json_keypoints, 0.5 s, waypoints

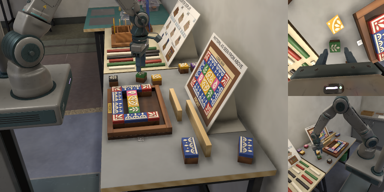R 485 225 77, 0 -1 -100, -41 -91 1, 52. Base. Camera 393 -972 640, 7 85 -52, 99 -10 -3
{"arm": {"points": [485.3, 225.3, 196.9, 500.0, 257.5, 76.7, 470.4, 191.6, 77.1]}, "base": [0.0, 0.0, 0.000]}

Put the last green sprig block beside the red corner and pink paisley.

{"arm": {"points": [484.9, 229.1, 191.4, 501.4, 261.3, 71.4, 469.4, 196.5, 71.4]}}
